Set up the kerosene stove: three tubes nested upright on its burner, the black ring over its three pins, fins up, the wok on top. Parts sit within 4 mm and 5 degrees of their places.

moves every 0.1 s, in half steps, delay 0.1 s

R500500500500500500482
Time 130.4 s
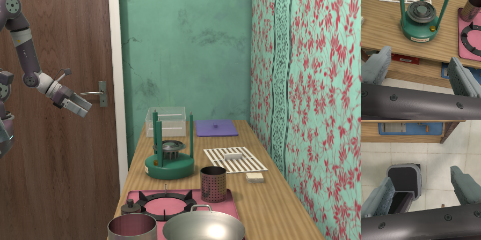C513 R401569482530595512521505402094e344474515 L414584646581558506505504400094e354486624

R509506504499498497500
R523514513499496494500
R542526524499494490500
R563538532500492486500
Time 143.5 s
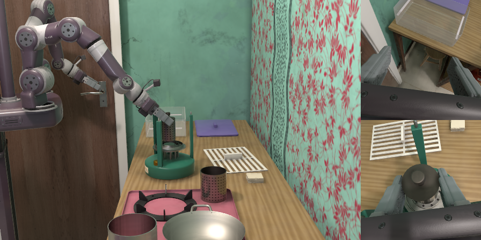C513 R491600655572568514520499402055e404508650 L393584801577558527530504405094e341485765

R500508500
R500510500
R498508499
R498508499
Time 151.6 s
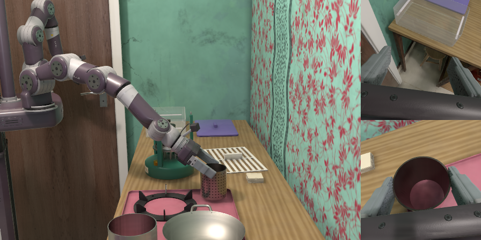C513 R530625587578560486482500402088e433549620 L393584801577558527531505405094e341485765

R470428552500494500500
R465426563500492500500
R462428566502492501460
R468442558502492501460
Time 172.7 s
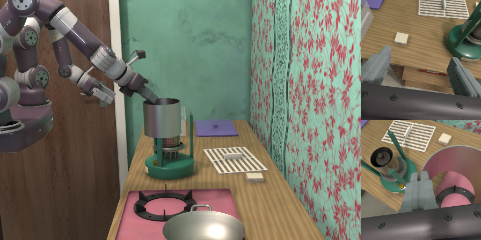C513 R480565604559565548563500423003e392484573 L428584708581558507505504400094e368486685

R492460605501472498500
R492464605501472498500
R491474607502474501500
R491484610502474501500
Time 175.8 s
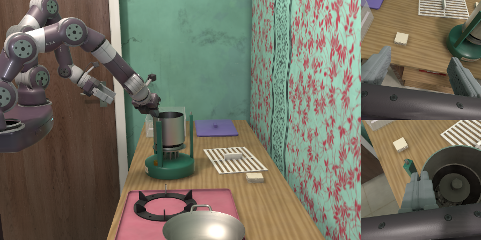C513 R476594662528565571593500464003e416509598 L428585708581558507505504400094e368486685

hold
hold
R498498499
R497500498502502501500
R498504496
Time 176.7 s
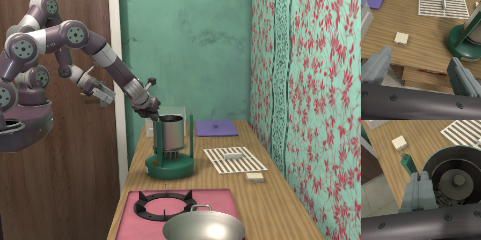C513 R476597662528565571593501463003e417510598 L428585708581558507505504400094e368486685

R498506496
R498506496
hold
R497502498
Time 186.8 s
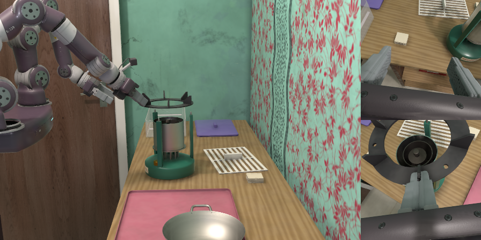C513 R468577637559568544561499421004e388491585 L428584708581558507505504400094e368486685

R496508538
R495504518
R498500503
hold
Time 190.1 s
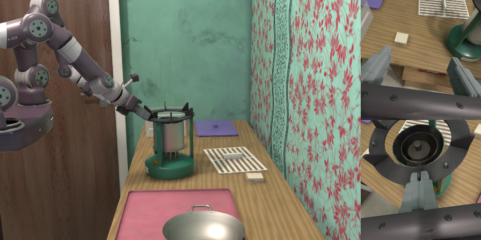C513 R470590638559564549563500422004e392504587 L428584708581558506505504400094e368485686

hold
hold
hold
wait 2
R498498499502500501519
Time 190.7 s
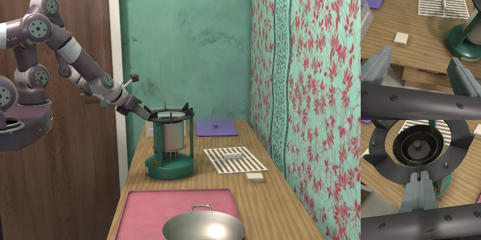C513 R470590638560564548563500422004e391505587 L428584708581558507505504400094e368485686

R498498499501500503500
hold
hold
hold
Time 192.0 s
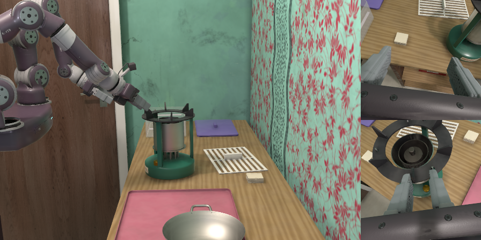C513 R470580629561564547563497422030e388495582 L428584708581558506505504400094e369485686

R533534401488504489500
R531538400488502489500
R529538399487504491500
R529538399486504493500
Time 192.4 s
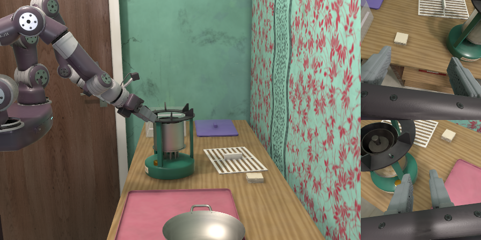C513 R477587609566563541562486422030e392500577 L428584708581558506505504400094e369485686

R529540399484504492500
R529540399484504492500
R527540400486504493500
R525540399486504493500
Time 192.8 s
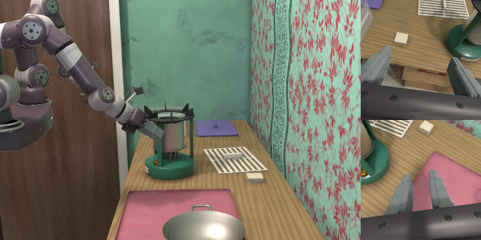C513 R484596587570563533559475423030e398507570 L428584708581558506505504400094e369485686

R525540399484504494500
R525540399483502496500
R525540399483502496500
R522540399483502496500
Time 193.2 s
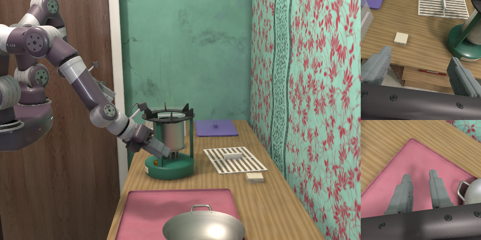C513 R490605566573563526557464426030e405515561 L428584708581558506505504400094e369485686

R519540400483502496500
R519540400483502496500
R518538409485502497500
R516536419487502498500
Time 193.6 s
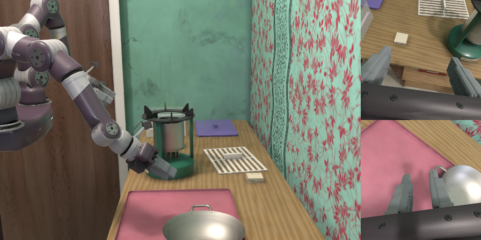C513 R495615544574564519556455431030e411524550 L428584707581558506505504400094e369485686

R510530439490502501500
R505522460493502500500
R503510481
hold
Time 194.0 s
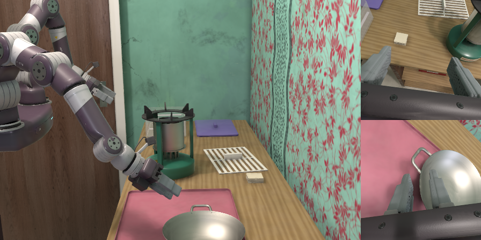C513 R498622530575565514556450434030e414532543 L428584707581558507505504400094e369485686

R497496501498500499500
hold
hold
R500498500
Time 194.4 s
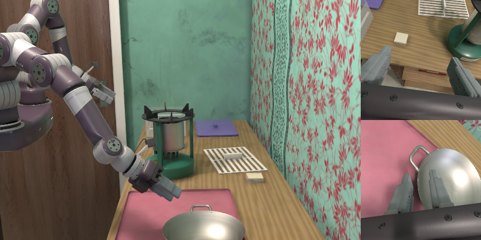C513 R498622530575565513556449434030e414533543 L428584707581558507505504400094e369485686

hold
R500506500
R501522498
R503538495
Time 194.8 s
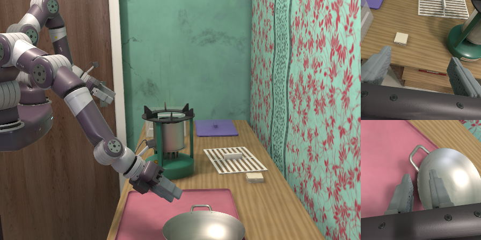C513 R499624530575565513556449434030e414533543 L428584707581558507505504400094e369485686

R504546493
R507546490
R509540487500500500500
R510532485
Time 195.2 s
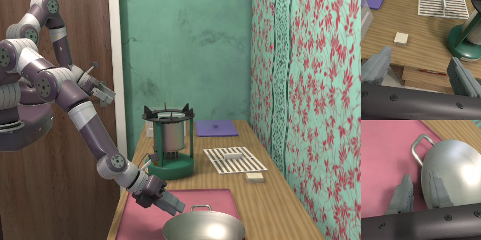C513 R500634528575565514556449434030e417542541 L428584707581558507505504400094e369485686

R509526487
R504518491
R501508496
R498500499
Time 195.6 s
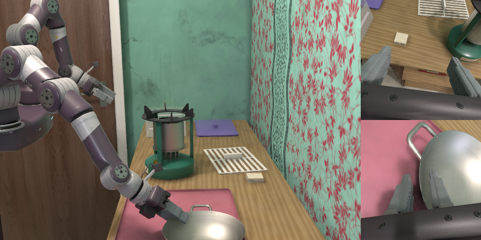C513 R502640525575565514556450434030e419549539 L428584707581558507505504400094e369485686

hold
R499496502500500500471
R499498502
hold
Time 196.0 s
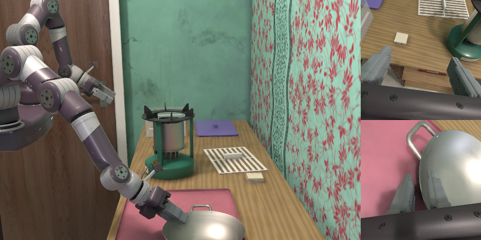C513 R503639525575565514556450434010e419549539 L428584707581558507505504400094e369485686

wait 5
R497496501
hold
hold
hold
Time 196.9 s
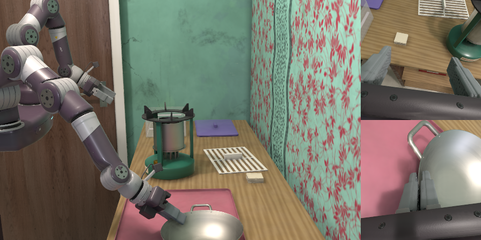C513 R502640525574565514556450434008e419549539 L428584707581558507505504400094e369485686

R499480502
R498462503
R498444511498498499500
R499428519498496499500
R501412527500494500500
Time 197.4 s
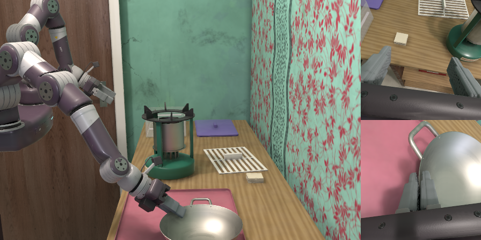C513 R502633526574566514556450434008e418543540 L428584707581558507505505400094e369485686

R500406532500492500500
R501402534499492497500
R500402536499492497500
R500402536500492500500
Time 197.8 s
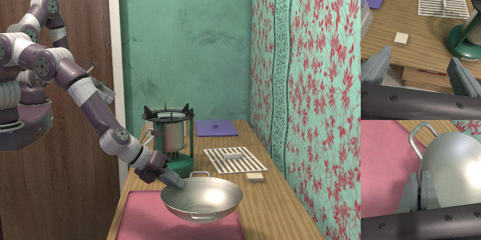C513 R502614533574566517559450436008e416526544 L428584707581558507505505400094e369485686

R503402536500492500500
R503402536500492500500
R500404536500492500500
R498404535500492500500
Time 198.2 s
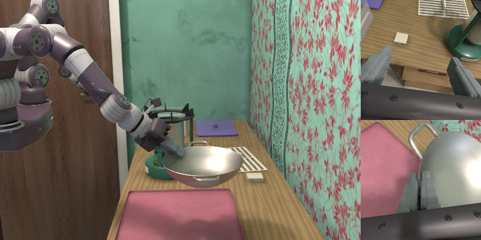C513 R503593540572566521563451439008e412511549 L428584707581558507505505400094e369485686

R499402533498492499500
R500410532498492499500
R500422529499494497500
R498442521501494498500
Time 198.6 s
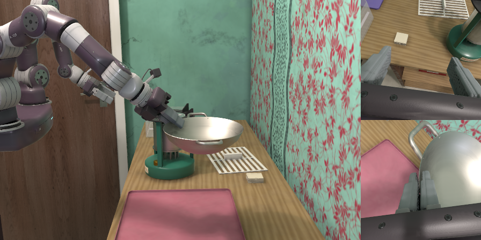C513 R503573548570567525566452443008e407498554 L428584707581558507505504400094e369485686

R498458513
R500476507498498499500
hold
hold
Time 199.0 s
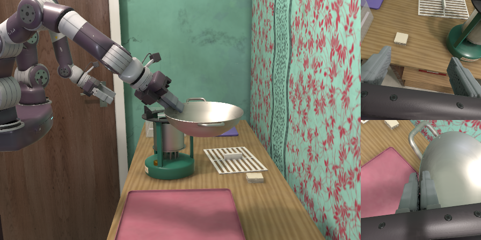C513 R503565551569567527568452444008e405494556 L428584707581558507505504400094e369485686

hold
B500502500
B499509500
B497518500
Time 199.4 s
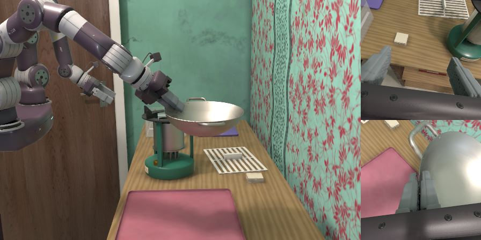C513 R503565552569566528568452444008e405494556 L428584708581558507505505400094e369485687

R496492507498500496500 B496528500
B495537500
B494544500
B493551500
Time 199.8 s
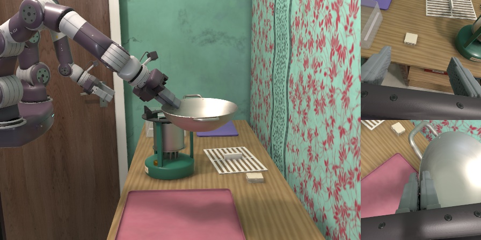C513 R500565565570566528567451444008e402494568 L425584722581558507505505400094e366485698

B492557500
B491562500
B491565500
B491566500
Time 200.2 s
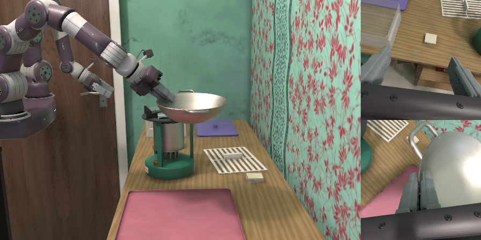C513 R494565590570566528568452444008e397494592 L420584747581558507505505400094e361485722

B490567500
B490565500
R497498498498500499500 B491563500
B492559500
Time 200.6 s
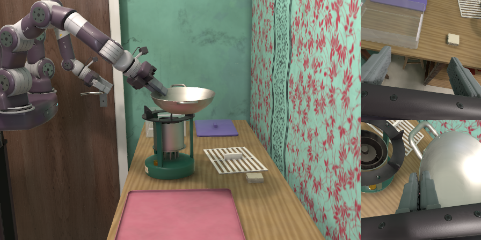C513 R488564620570566527567451445008e390494621 L413585776581558506505504400094e355485751

B493554500
B493548500
B494541500
R498496496 B495532500
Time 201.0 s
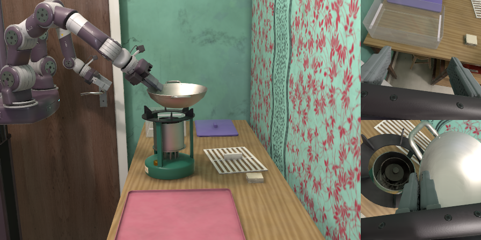C513 R483565643570566527568451445008e386494645 L409585799581558506505504400094e350485775

B497523500
B498514500
hold
hold
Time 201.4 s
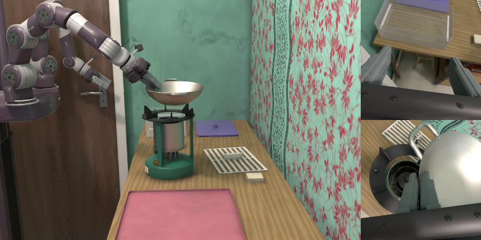C513 R481564652570566527568451445008e383494656 L407585808581558506505504400094e347485786

hold
hold
hold
R489500519
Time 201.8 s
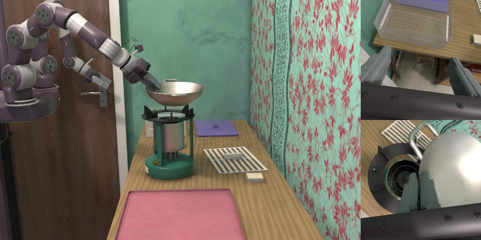C513 R482565651570566527568451445008e383494656 L407584807581558507505505400094e348485786

R483506539497498498500
R475510558495496497500
R471514572495494497500
R469516575
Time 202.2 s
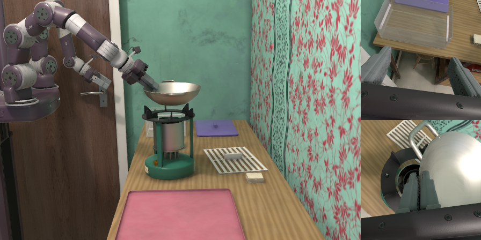C513 R478567661570566527568449447008e380493660 L407584807581558507505505400094e347485786

R472518566496496499500
R484524542
R492532519
R497534505
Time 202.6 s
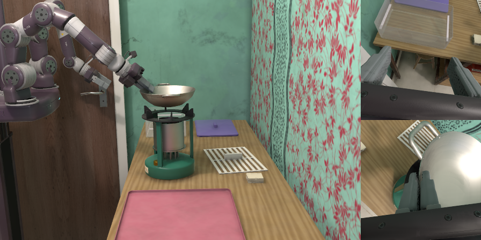C513 R473573673570567527569448450008e377493665 L407584808581558507505504400094e348485786

R498528499
R497514498499500497500
R496502499
hold
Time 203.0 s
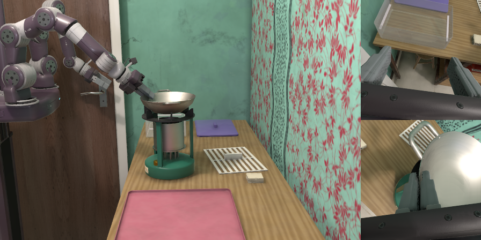C513 R473578673570566527569448449008e378497665 L407584807581558507505504400094e348485786

hold
R498498499
R501500496
R499504494
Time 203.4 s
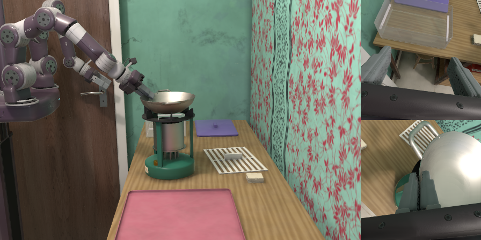C513 R473579673570566527569448449008e378497665 L407584807581558507505504400094e348485786

R498506496
R499506497
R498506499
R498506499
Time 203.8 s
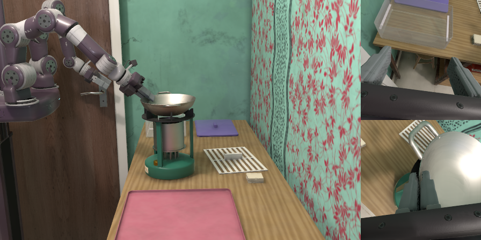C513 R473581672570566527569448449008e379499665 L407584807581558507505504400094e348485786

R498506499
R497506501
R496504499
R497496501
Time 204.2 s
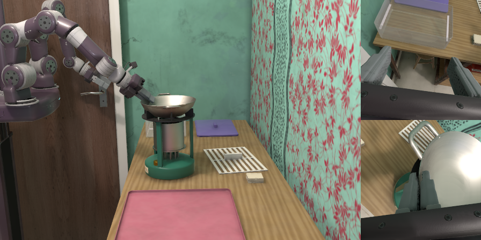C513 R473582672570566527568448449008e379500665 L407584807581558507505504400094e348485786

R497496501
hold
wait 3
R497498501500498500512
hold
